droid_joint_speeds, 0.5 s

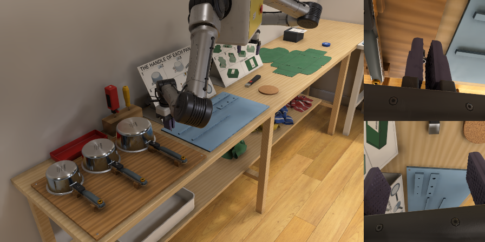R joints -67 18 46 133 57 -84 -105, 29 -464 182, 1 14 -99, -100 6 0, 94. L joints -16 51 -37 131 26 -83 33, 200 267 93, 0 0 -100, -34 -94 0, 8. Torso joints 592. Base. Camera -350 1415 865, 34 -79 -51, -93 -37 -4

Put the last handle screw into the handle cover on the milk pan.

[0.00, 0.00, 0.00, 0.00, 0.00, 0.00, 0.00, 0.00, -0.08, 0.51, 0.30, -0.29, 0.55, 0.52, -0.30, 1.00, 0.000, 0.000, 0.000, 0.000]
